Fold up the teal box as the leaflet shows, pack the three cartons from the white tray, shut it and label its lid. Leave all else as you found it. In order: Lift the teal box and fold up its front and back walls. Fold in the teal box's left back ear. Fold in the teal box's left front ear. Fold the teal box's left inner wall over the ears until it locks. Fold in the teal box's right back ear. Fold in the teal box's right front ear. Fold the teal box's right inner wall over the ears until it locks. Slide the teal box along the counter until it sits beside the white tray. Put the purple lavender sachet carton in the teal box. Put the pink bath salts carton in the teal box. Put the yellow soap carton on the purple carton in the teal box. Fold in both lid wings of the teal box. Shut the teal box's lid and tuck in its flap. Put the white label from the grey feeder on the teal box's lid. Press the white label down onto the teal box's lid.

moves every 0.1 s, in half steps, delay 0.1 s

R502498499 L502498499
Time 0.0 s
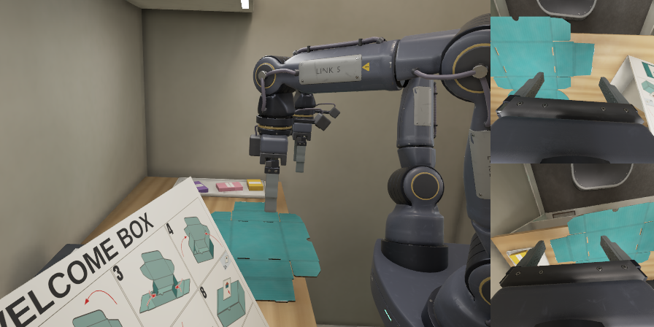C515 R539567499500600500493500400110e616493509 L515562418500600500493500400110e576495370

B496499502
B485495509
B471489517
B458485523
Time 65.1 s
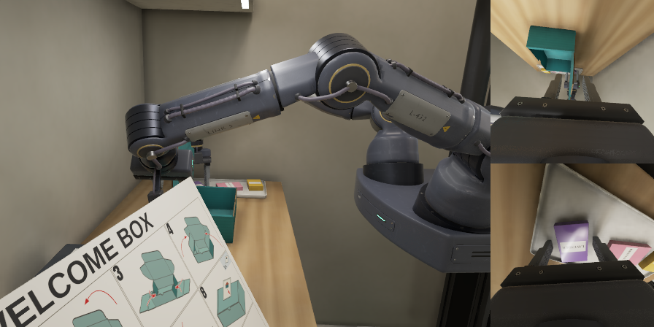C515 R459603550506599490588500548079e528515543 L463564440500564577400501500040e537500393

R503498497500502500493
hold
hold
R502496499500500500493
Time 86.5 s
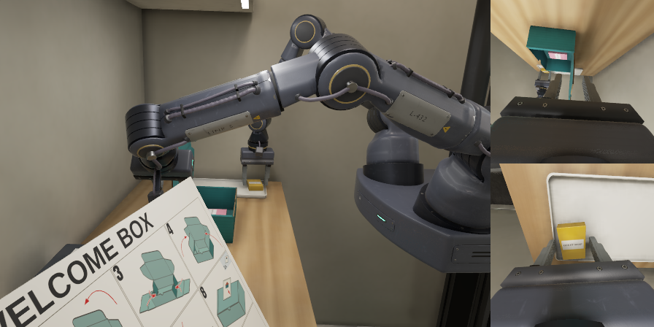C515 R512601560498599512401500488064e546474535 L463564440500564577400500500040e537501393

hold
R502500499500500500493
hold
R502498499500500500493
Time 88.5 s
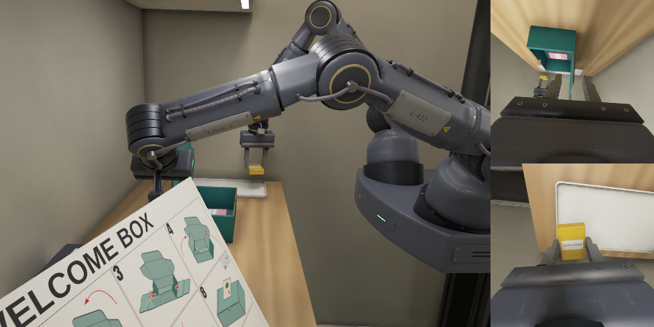C515 R510583556497599512403500477049e558463531 L463564440500564577400500500040e537501393

R483480457500464500500
R485484454500464500500
R484486451501464502500
R482486445501466502500
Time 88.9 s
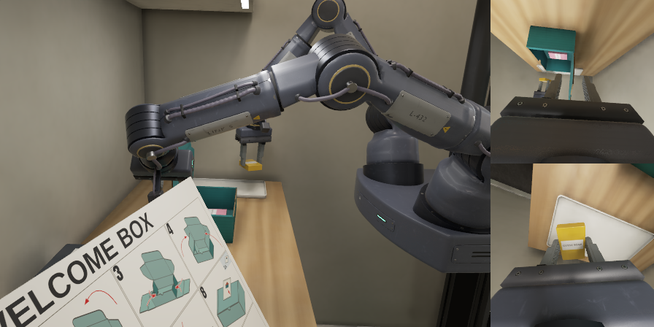C515 R506580546494599511412500452049e560461529 L463564440500564577400501500040e537501393

R480488437500466500500
R477490430500464500500
R475492422498464501500
R473494416498466501500
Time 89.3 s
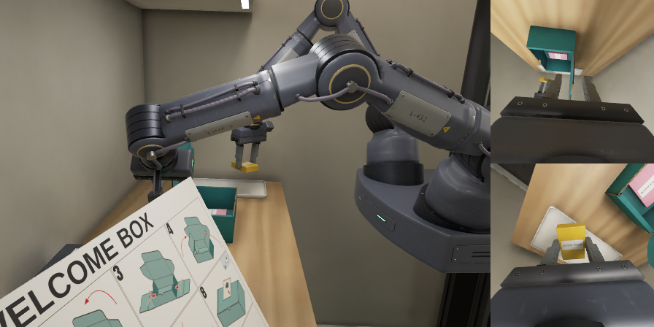C515 R501578532491599509428500430049e559461525 L463564440500564577400501500040e537501393

R471496406501466502500
R470498405501466502500
R470498405500464500500
R471500408500466500500
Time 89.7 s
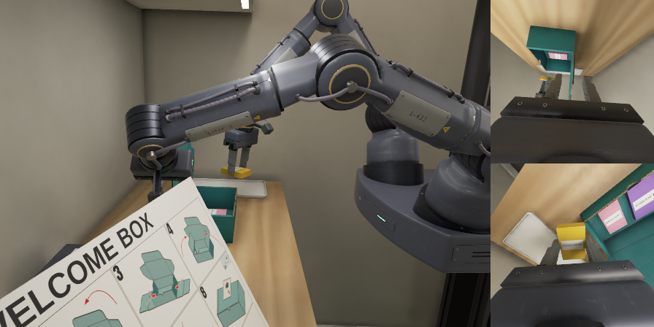C515 R494577512489599506449500414049e554463518 L463564440500564577400500500040e537501393

R471502408500466500500
R471504406500464500500
R471504406498464501500e469530472
R471502408498466501500e469532472
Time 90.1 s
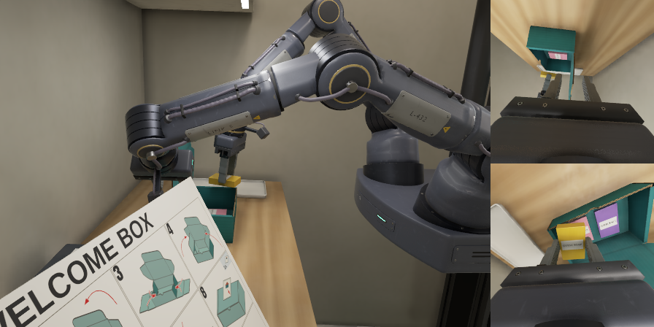C515 R487578491488599503474500403049e548468510 L463564440500564577400500500040e537501393

R472502410500466500500e468534468
R474504418500468500500
R485502448498480501500
R496500478498492501500
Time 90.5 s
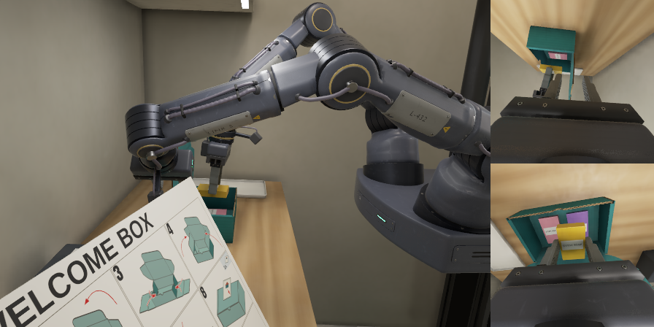C515 R481579473488599500498500400049e543474504 L463564440500564577400500500040e537500393

R501498498
hold
hold
R500500500
R499506496
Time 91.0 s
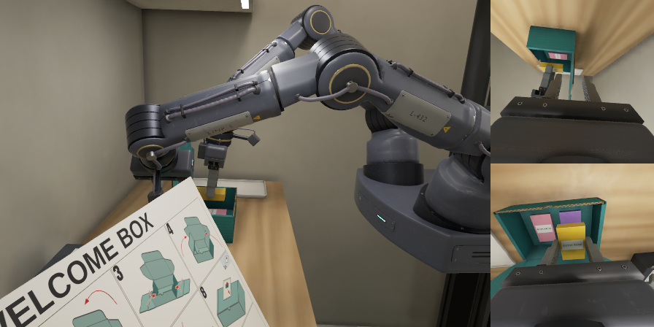C515 R481579472488599500499499400049e543475504 L463564440500564577400500500040e537500393

R499532496
R498560501
R499566502
R498560501501500502500
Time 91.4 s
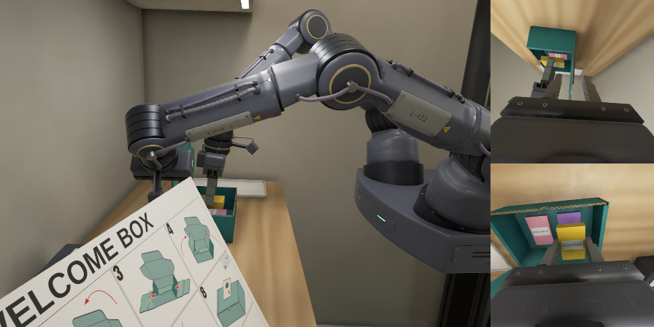C515 R480588471488599500499500400049e538480502 L463564440500564577400501500040e537500393

R500548500
R502534501500500500510
R502516501500500500508
hold
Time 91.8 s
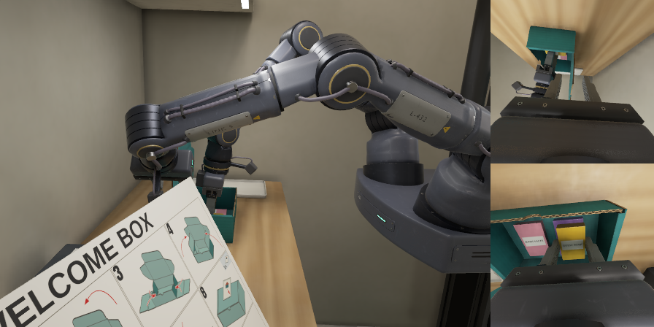C515 R480598471488599500499500400049e536485500 L463564440500564577400500500040e537500393

hold
hold
hold
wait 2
R504456501
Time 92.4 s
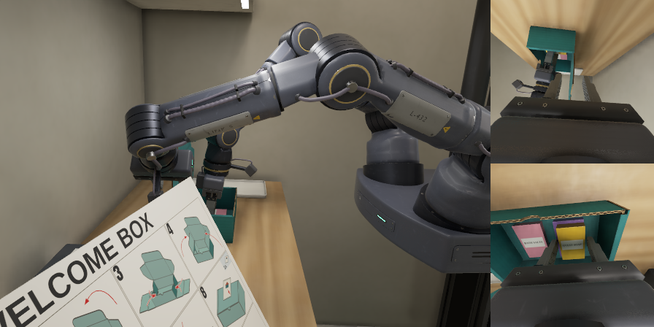C515 R480598471488599500499500400057e536485499 L463564440500564577400500500040e537500393

R509412502
R519398509501494502500
R531406520501486504500
R541412534502478508500
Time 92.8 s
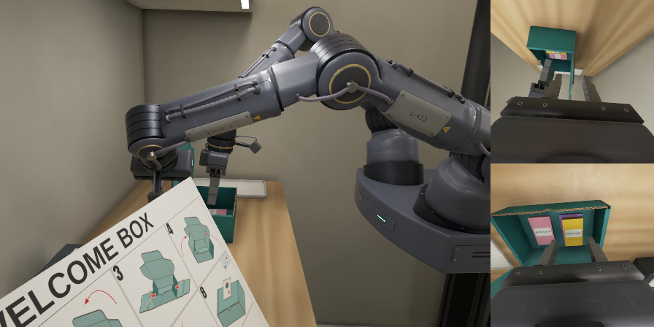C515 R483578473486599500504500400057e545472505 L463564440500564577400501500040e537500393

R550422544502472508500
R557426546503468510500
R558428550503466510493
R558430550503466510500
